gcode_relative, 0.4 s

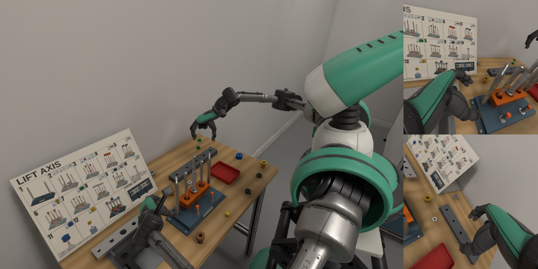R 543 -102 965, 0 -1 -100, 97 25 0, 68, tips 15 5 124, 24 88 126, 6 89 125, -10 40 66, -21 39 59. L 516 243 872, -13 -70 -70, -98 20 -1, 68, tips 15 -5 124, 24 -88 125, 7 -89 126, -10 -40 66, -21 -39 60. Base. Camera 160 678 1498, 39 -77 -51, -89 -46 1

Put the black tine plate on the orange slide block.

T1 G91 G1 X0.0 Y0.0 Z0.0 A0.0 B0.0 C0.0 S68.5
T2 G91 G1 X29.6 Y74.6 Z-12.3 A25.3 B-5.4 C-0.5 S68.7
